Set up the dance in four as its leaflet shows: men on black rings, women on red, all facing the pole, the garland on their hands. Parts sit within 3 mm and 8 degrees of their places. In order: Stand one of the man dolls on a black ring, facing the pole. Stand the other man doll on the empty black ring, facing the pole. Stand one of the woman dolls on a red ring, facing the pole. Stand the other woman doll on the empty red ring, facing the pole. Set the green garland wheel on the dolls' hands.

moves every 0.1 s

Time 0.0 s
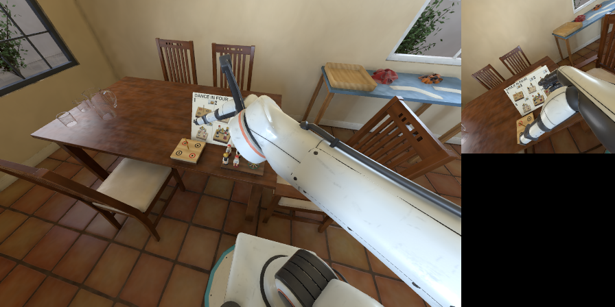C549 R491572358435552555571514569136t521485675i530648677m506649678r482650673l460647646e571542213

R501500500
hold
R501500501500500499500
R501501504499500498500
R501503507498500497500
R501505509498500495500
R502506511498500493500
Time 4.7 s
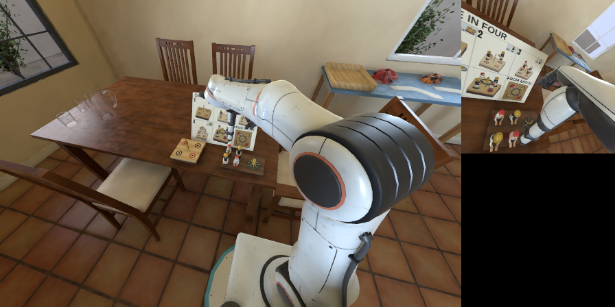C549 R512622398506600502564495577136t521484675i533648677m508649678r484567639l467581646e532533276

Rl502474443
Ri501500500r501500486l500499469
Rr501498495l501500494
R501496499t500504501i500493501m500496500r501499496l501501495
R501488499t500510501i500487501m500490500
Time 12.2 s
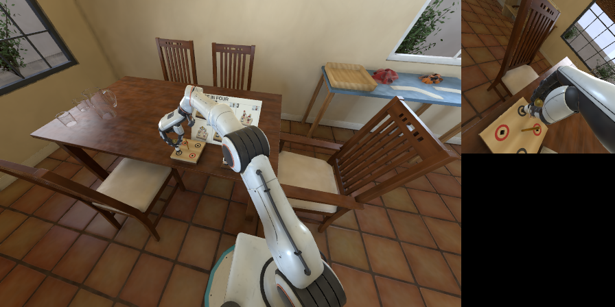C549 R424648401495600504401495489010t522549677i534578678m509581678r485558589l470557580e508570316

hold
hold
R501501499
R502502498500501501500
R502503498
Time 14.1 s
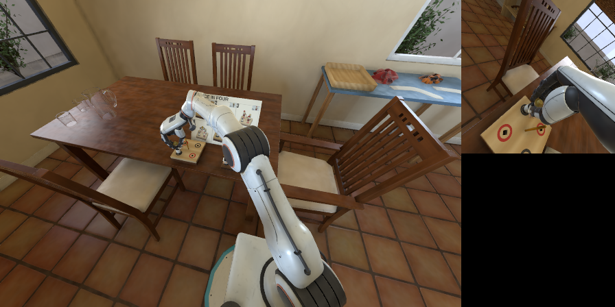C549 R424653400494600504401494490011t522548677i534579678m509582678r485558589l470557580e508571317

Rt500497500i500504500m500504500
Rt500492500i501514500m500511500r500500502l500500502
Rt500487500i499519500m500514500r500500503
Rt499485500i499519500m500516500l500500502
Rt499491500i499510500m500510500r500500503l501500502
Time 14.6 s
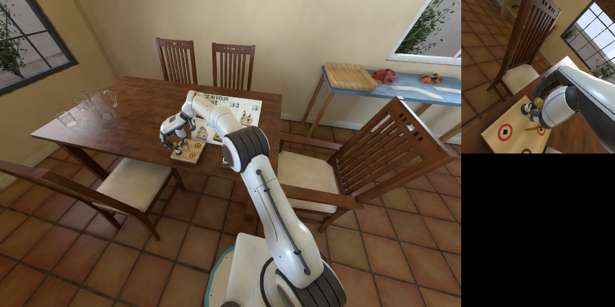C549 R424654400494600504401494490037t522537677i534596678m509595678r486558591l469556582e508571317

hold
Rl501499502
hold
hold
R500493498
R500482498
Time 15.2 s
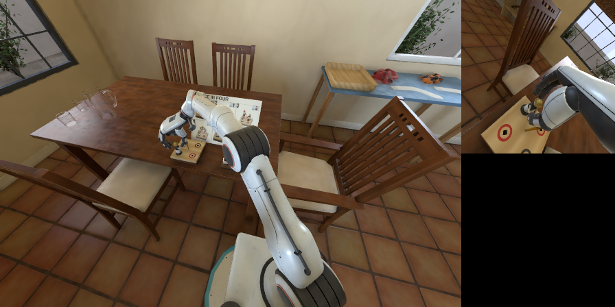C549 R424652400494600504401494490051t521530677i533602678m509603678r486557594l470555584e508570316

R506471497500499500500
R517463496500498500500
R531466493500496500500
R543478490500495500500
R550489489499495499500
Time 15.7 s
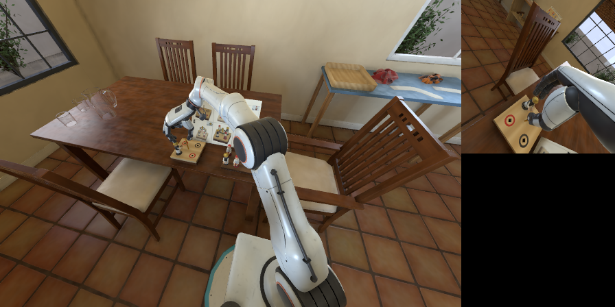C549 R439637397493600504401494484051t521530677i533602678m509603678r486557594l470555584e515560312

R552494488499496499500
R553497488499495499500
R554499488499495499500
R553501489499495499500
R553502489499495499500
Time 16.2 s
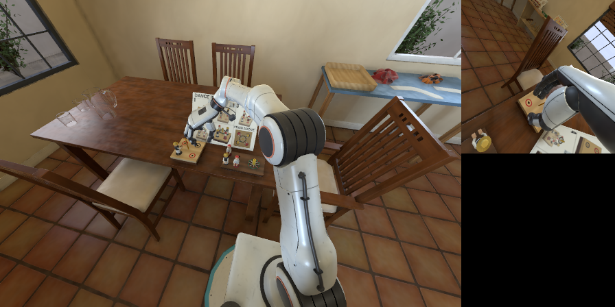C549 R466637391493600504403494475051t521530677i533602678m509603678r486557594l470555584e528550305

R554503488499495498500
R553505488498495498500
R550510489498495499500
R543516491499496499500
R532520493499496498500
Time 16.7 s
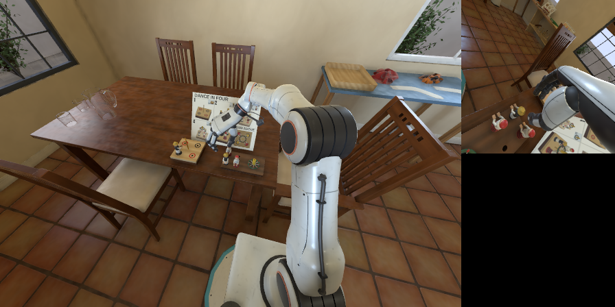C549 R491642386493600503406494468051t521530677i533602678m509603678r486557594l470555584e537546302

R518520495
R507516498499498499500
R502507498
hold
hold
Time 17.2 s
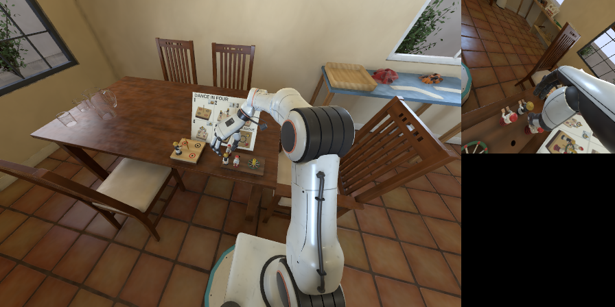C549 R494647385494600502406495465051t521530677i533602678m509603678r486557594l470555584e538547304

R501499499
R501505499t500506500i500495500m500495500
R501516497
R501522496500501499500i500494500m500495500
R501521497t500504500i500494500m500495500
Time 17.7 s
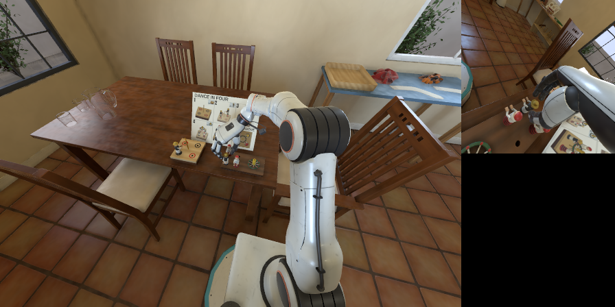C549 R494655385495600501406496466039t521536677i533596678m509597678r486557594l470555584e538549306

R501515499500500500500t500504500i500494500m500495500
R501509499t500504500i500494500m500495500
R501504499t500504500i500494500m500494500
Rt500505500i500494500m500495500
Rt500505500i500494500m500494500
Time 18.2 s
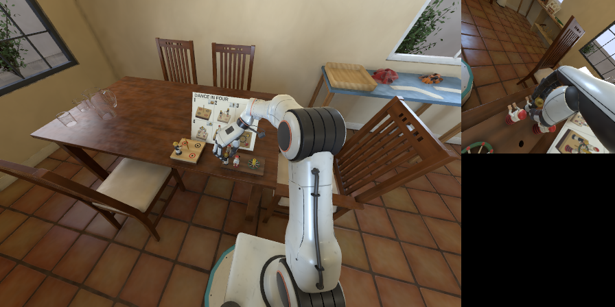C549 R494659384495600501406495466024t521543677i533587678m509589678r486557594l470555584e537550308

Rt500505500i500494500m500494500
Rt500505500i500494500m500494500
Rt500505500i500494500m500494500
Rt500501500i500494500m500501500
R500497499t500503499i500498499m500499499r500500499l500500499
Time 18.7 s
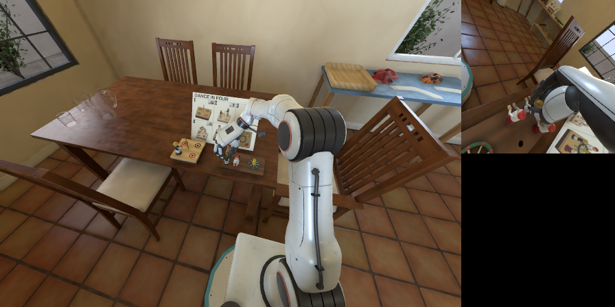C549 R494658385495600501406495466014t521546677i534580679m509583678r486557594l470555584e537550308

R501494499r500500497l500500498
R500487499500501500500i499501499m500498499r500500496l500501497
R500479499500503500500t500503499i500499500m500496499l501501497
R493473504500508500500
R482470511500513500500r500501499
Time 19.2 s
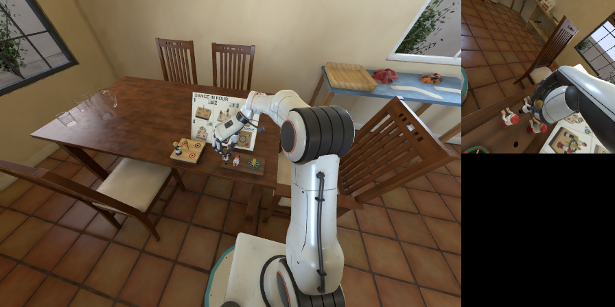C549 R492649386495600501404495474011t522548676i534579678m509582678r486557590l470556581e537547304

R472474518501516500500
R465480522501517500500
R462486524501517500500r500500499
R461490525501517500500
R461493525501517500500
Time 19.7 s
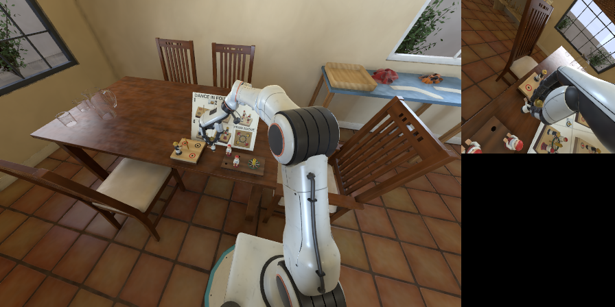C549 R473641399497600502400497505011t522548676i534579678m509582678r486558589l470556580e532548304

R460495525502517500500
R460497525502517500500
R461500525502517501500
R465506523502516501500
R473513518502514501500
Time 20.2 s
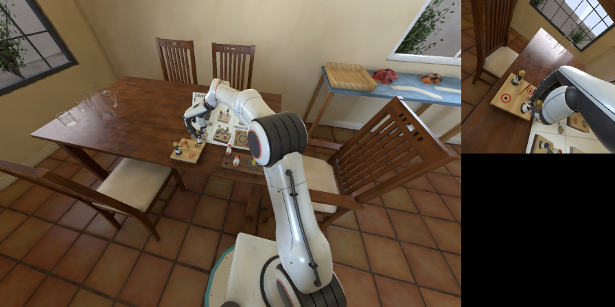C549 R453642413499600502406499535011t522548676i534579678m509582678r486558589l470556580e523555309

R482516511502511501500
R492516505503506500500
R498511500502503500500
hold
R501500499
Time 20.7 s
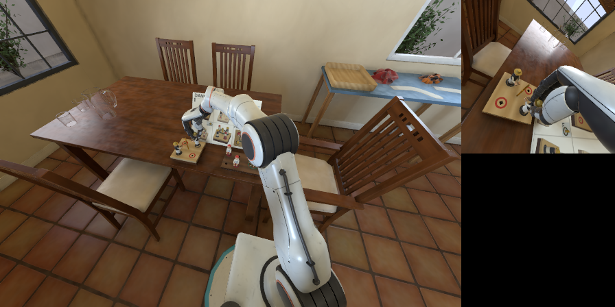C549 R450648415500600504410498543011t522548676i534579678m509582678r486558589l470556580e519557310

hold
hold
R500500499504501501500
R500500499507503502500
R500500498507504502500
R501500499506503501500
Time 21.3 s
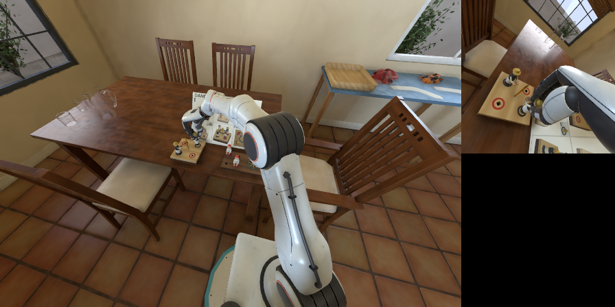C549 R449649416498599510411494546011t522548676i534579678m509582678r486558589l470556580e520553307

R501502499504502500500
R501503499
R501503499
R501503498
R501504499
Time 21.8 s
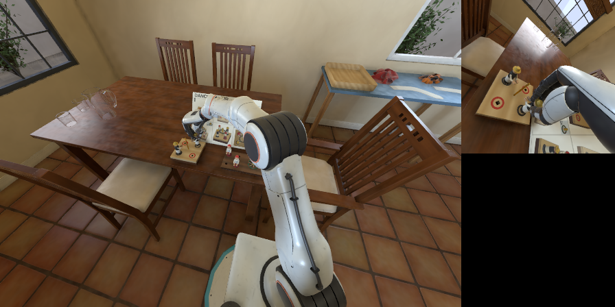C549 R450651416498599515412491547011t522548676i534579678m509582678r486558589l470556580e520552306

R500505499
R500505499
R501504498
Ri499498499
R501501499
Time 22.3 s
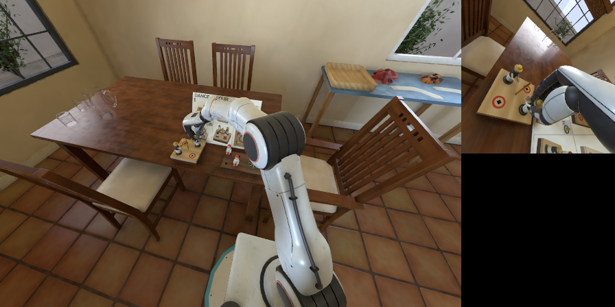C549 R449653416498599515412491547010t522548676i534578678m509581678r486558589l470556580e520553306

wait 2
Ri500499500m500499500
Rt500501500m500499500
Rt500499500i500501500m500501500
Rt500498500m500502500
Rt500497500i500503500m500503500
Rt500497500i500503500m500503500
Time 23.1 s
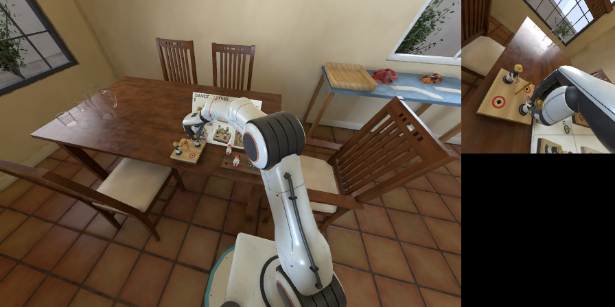C549 R449653416498599515412491547014t521546676i534580678m509583678r486558589l470556580e520553306

Rt500494500i500508500m500507500r500500501l500500501
Rt500489500i501516500m500512500r500500503l500499502
Rt500485500i500519500m500516500l500500502
Rm500513500r500500503l500500502
Rt500495500m500507500l501500502
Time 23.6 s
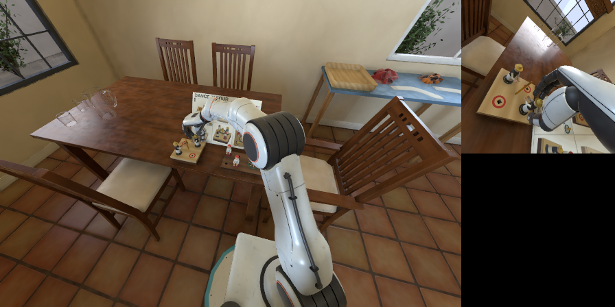C549 R449653416498599515412491547048t521531676i534600678m509600678r486558592l469556583e520553306

Ri500502500r500499502
R501497499
R501488499r500500501
R502477498
R509467494499497500500
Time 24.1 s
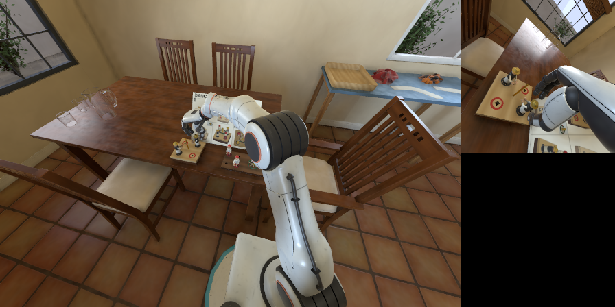C549 R450647415498599515412491547051t521530676i534602678m509602678r486557594l470556584e521552305

R518464489498493500500
R531471483498491500500
R540483477497491499500
R545492474496491499500
R546495474496490499500
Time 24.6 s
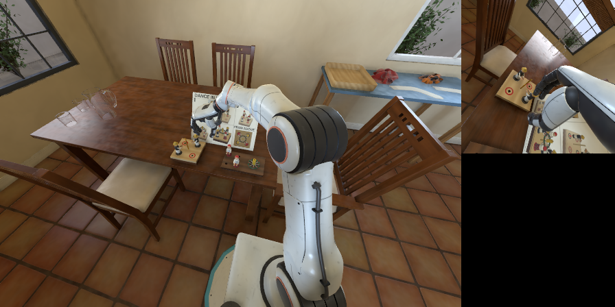C549 R468637405496599511406493533051t521530676i534602678m509602678r486557594l470556584e530544298

R546498474496490498500
R546500474496490498500
R546501473496490498500
R546503473496490498500
R545505474496490498500
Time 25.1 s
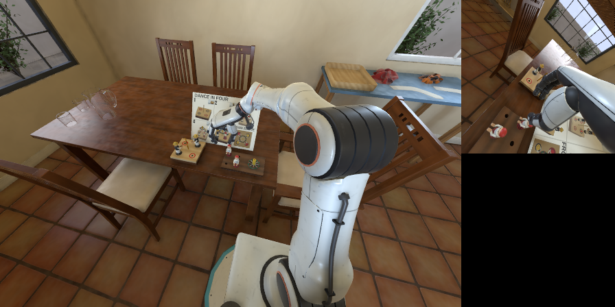C549 R492637391497600506401496515051t521530676i534602678m509602678r486557594l470556584e538539291

R544508475496491498500
R539513477496491497500
R532518481496492497500
R521520488496494498500
R510519494497496498500
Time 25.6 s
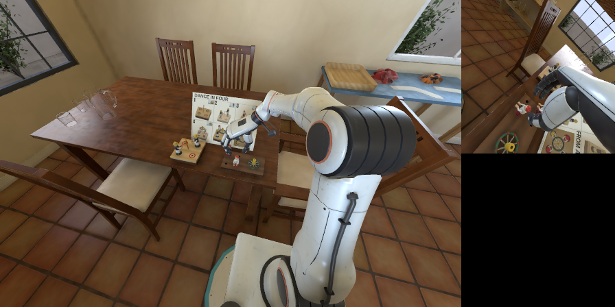C549 R508644382499600501400499502051t521530676i534602678m509602678r486557594l470556584e543538291

R503511498
R501503499500499499500
R501499499
hold
R501501498t500502500i500498500m500497500
R500510498t500505500i500495500m500495500
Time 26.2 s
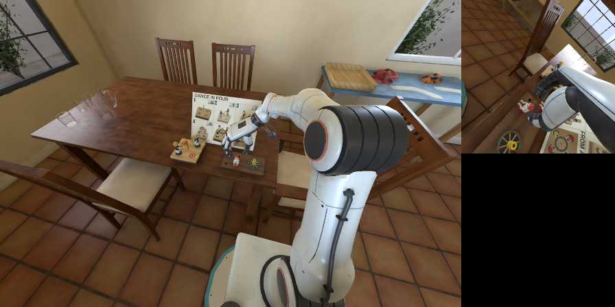C549 R509648381500600500400500500050t521531676i534602678m509602678r486557594l470556584e543539292

R500520498m500495500
R501523498499500499500t500504500i500495500m500495500
R501519498t500503500i500495500m500495500
R500512499t500503500i500495500m500495500
R500507499t500503500i500495500m500495500
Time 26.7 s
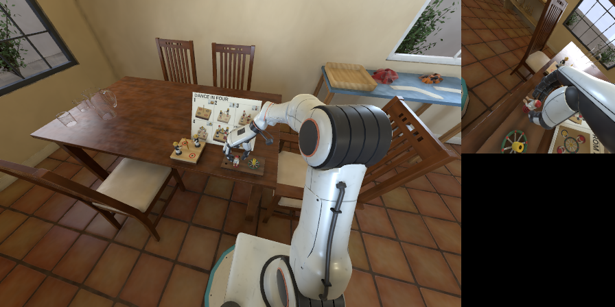C549 R509657381501600499400501500037t522536676i534594678m509594678r486557594l470556584e543542297

Rt500504500i500495500m500495500
Rt500504500i500495500m500495500
Rt500504500i500495500m500495500
Rt500504500i500495500m500495500
R501499499t500504500i500495500m500495500
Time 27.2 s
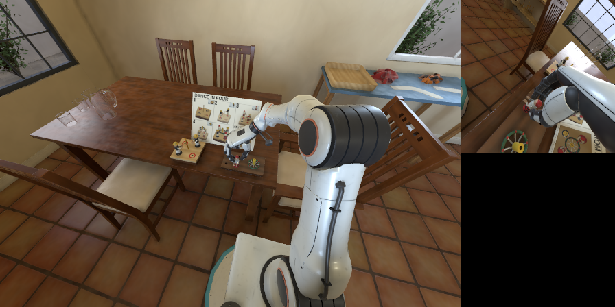C549 R508659381501600499400501500022t522542676i534586678m509585678r486557594l470556584e543542297

Rt499504500i500495500m500495500
Rt499504500i500495500m500494500
Rt500504500i500495500m500494500
Rt500501500i500499500m500499500
R501496499t500503499m500500499r500500498l500500499
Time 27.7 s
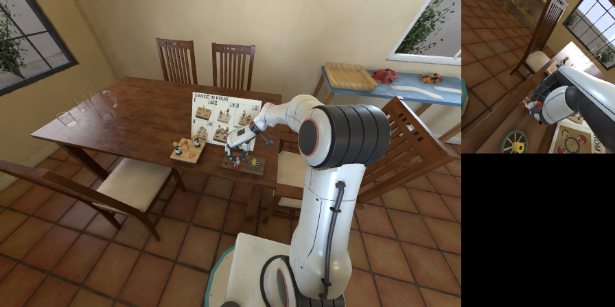C549 R508658381501600499400501500013t521545677i534580679m509580679r486557594l470556584e543542297

R501492499i499500499r500500496l500500498
R500485499501503501500t500505499i499497499m500497499l500500497
R499481499500507500500r500501497
R497480499500512500500t500503500l500500498
R493481500500516500500
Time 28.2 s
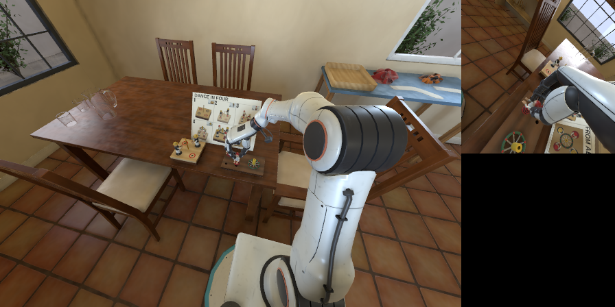C549 R508651381501600500401501510011t521547677i534579678m509579678r486558589l470556581e543539291

R488483501500518500500i500499500
R484486502500519500500
R483489502500519500500
R482491503501519500500
R481492503501519500500
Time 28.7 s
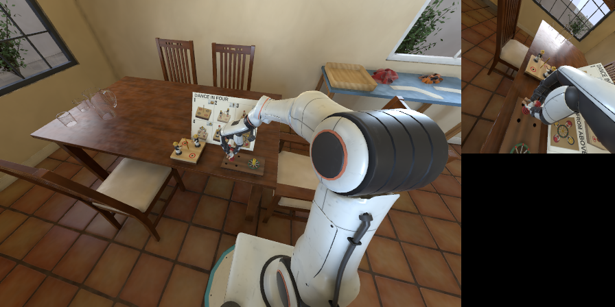C549 R500645383501600498410502544011t521547677i534579678m509579678r486558589l469556580e541534281

R480494503501519500500
R480494503501518500500
R480494503501518500500
R480495503500519499500
R481496503500519499500
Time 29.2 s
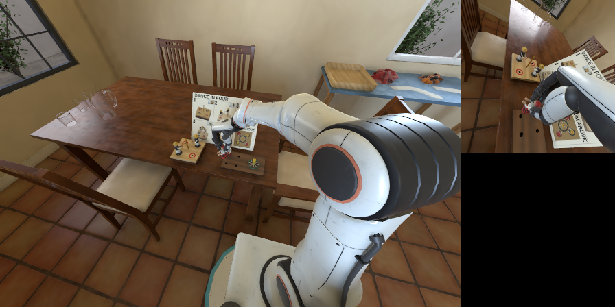C549 R490642385501600498429502570011t521547677i534579678m509579678r486558589l469556580e537533276

R481496503501518500500
R482496503501517500500
R483497502501516500500
R484497503500515500500
R483497503500516500500
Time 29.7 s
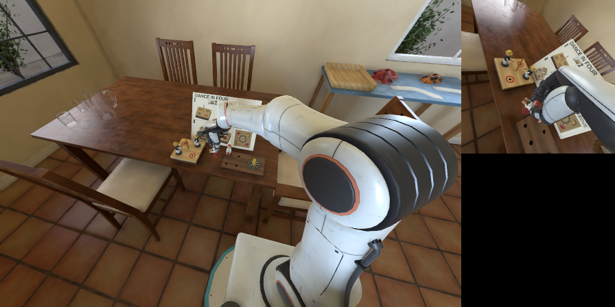C549 R479641388501600497457503590011t521547677i534579678m509579678r486558589l469556580e534533275

R482497503500517500500
R482498503500517500500
R481498504500518499500
R481498504500519499500
R480498503501519500500
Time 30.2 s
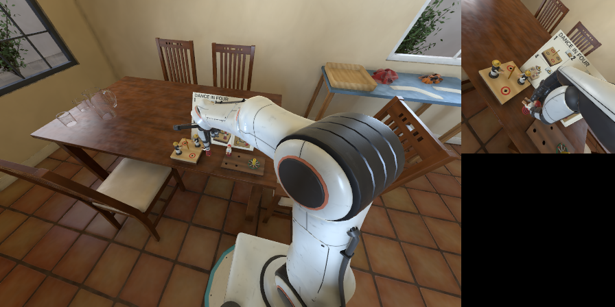C549 R469640390500600496489504599011t521547677i534579678m509579678r486558589l469556580e527535278

R480498503500519500500
R480499503500519500500
R480499504500519500500
R480500503499518500500
R480501503499519500500
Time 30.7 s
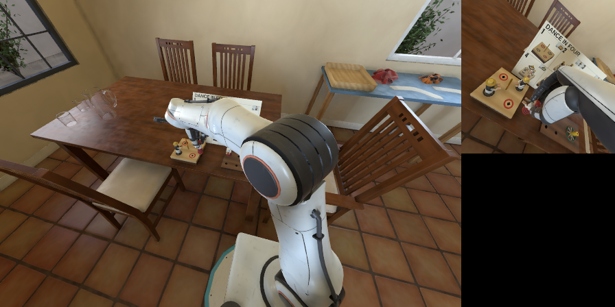C549 R457640392498600496525504597011t521547677i534579678m509579678r486558589l469556580e517540284

R480502503500519499500
R481503504500518499500
R482506504499518500500
R483509503499518501500
R487511502500516500500
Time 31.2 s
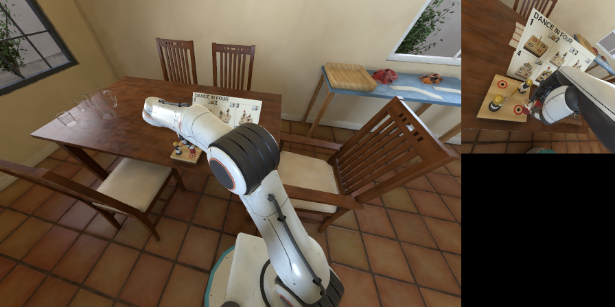C549 R447643395497600496557505582011t521547677i534579678m509579678r486558589l469556580e503551293

R491511501500514500500
R496511500500509500500
R499509499500505500500
R501505499
hold
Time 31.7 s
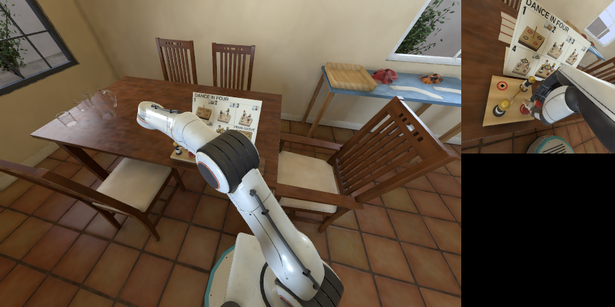C549 R445648395497600497569504572011t521547677i534579678m509579678r486558589l469556580e498558297

R501499499
hold
hold
R501499499502502500500
R502499499504503499500
R502499498504503498500
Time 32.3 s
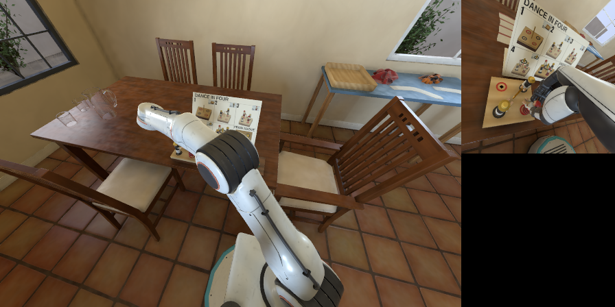C549 R445648396498600500571502570011t521547677i534579678m509579678r486558589l469556580e497558297

R501500498504503498500
R501501499
R501503499
R501503500
R501504500
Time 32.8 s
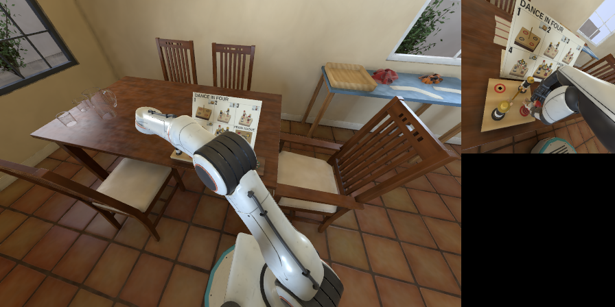C549 R445650396500600503573498569011t521547677i534579678m509579678r486558589l469556580e496559296

R501505499
R501505499
R501504499
R501503499
hold
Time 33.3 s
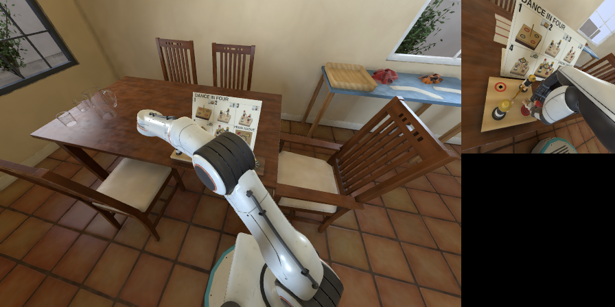C549 R445652396499600503573498569011t521547677i534579678m509579678r486558589l469556580e496559297

hold
Rt500502499
Rt500501500i500499500m500499500
Rt500499500i500501500m500501500
Rt500499500i500502500m500502500
Rt500498500i500503500m500503500
Rt500497500i500503500m500503500
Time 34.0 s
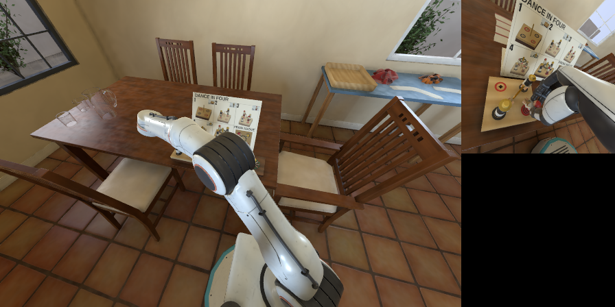C549 R445653396500600503573498569015t521545677i534581678m509581678r486558589l469556580e496559297

Rt500494500i500509500m500508500r500500501l500500501
Rt500490500i500513500m500513500r500500503l500500502
Rt500487500i500516500m500517500
Rt500489500i500513500m500514500r500500503l501500502
Rt500495500i500508500r500499502l501500502
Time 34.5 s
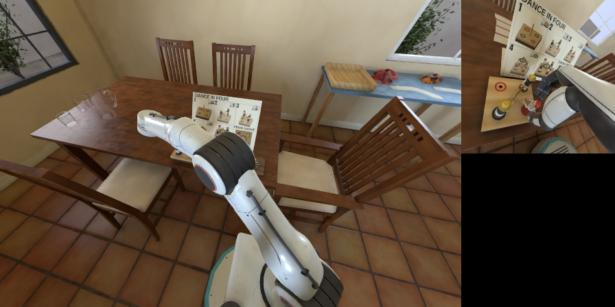C549 R445653396500600503573498569049t521530677i534600678m509601678r486558593l469556583e496559297

hold
hold
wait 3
R501497499
R501489499
R502478499
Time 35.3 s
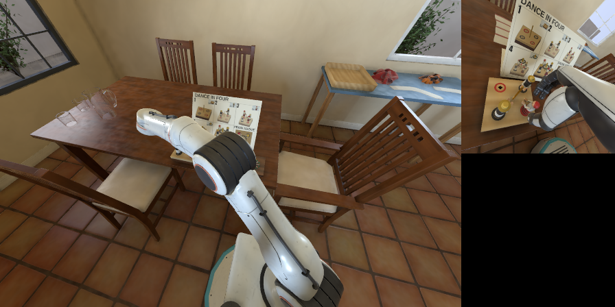C549 R445650396499600503573498569051t521530677i534602678m509602678r486557594l470556584e496559297

R508467500
R518463501499499500500
R532471503499498500500
R543484504499497500500
R549493505499497500500
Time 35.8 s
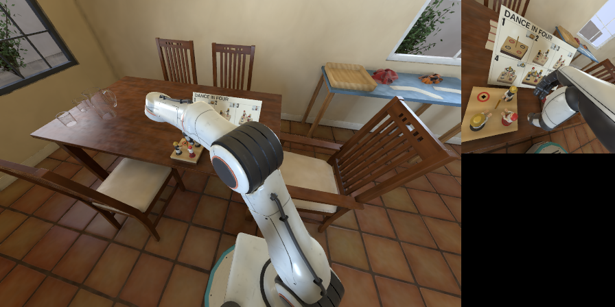C549 R460637397499600502570499571051t521530677i534602678m509602678r486557594l470556584e506550293

R550496505499497500500
R550499505500497499500
R549501505500498499500
R549505504500498499500
R547508504500498499500
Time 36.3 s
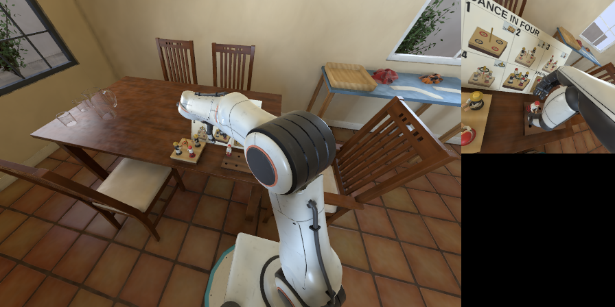C549 R486638400499600501566500575051t521530677i534602678m509602678r486557594l470556584e519541288

R540514503500498499500
R530518503500498499500
R518520501
R508516500500499500500
R502509499
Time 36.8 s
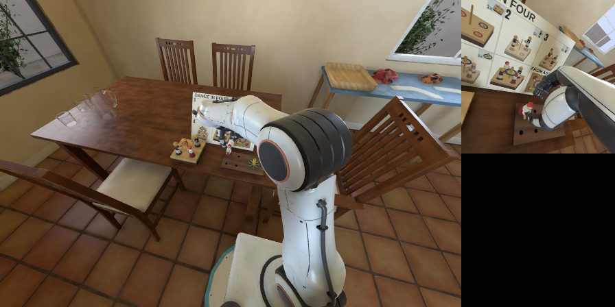C549 R497647401500600500564501577051t521530677i534602678m509602678r486557594l470556584e524540288

hold
hold
hold
R501509500t500507500i500496500m500496500
R501520500t500509500i500495500m500494500
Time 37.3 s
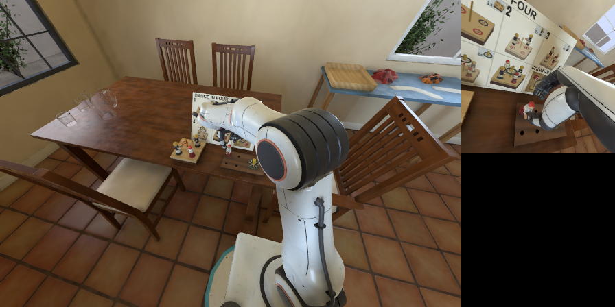C549 R497650402500600500564500577046t521533677i534600678m509600678r486557594l470556584e524540289

R501523499500501499500i500495500
R501518499t500506500i500494500m500494500
R500512499t500505500i500495500m500494500
R501506499t500505500i500494500m500494500
R501502499t500505500i500494500m500494500
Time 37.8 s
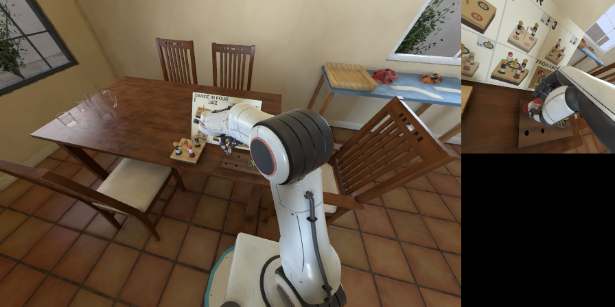C549 R498658401501600500565500576027t521543677i534591678m509591678r486557594l470556584e522543293

Rt500505500i500494500m500494500
Rt500506500i500494500m500494500
Rt500506500i500494500m500494500
Rt500506500i500494500m500494500
R500498499t500501499i500497499m500499499
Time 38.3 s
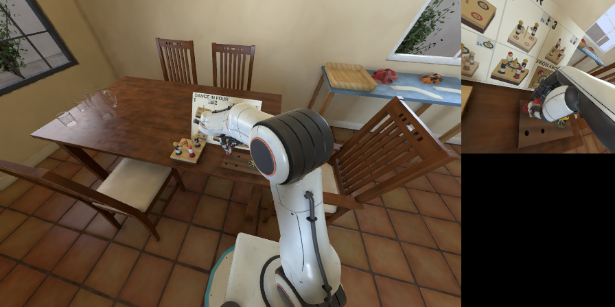C549 R498658401501600500564500576013t521549678i534583679m509583679r486557594l470556584e522543293

R501495499t500504498m499498498r500500499l500500499
R501491499500499500500i499500499r499500497l500500498
R500481500500498500500i499499500m500499500l500500497
R497473503500496500500r500501497
R489466511500492500500
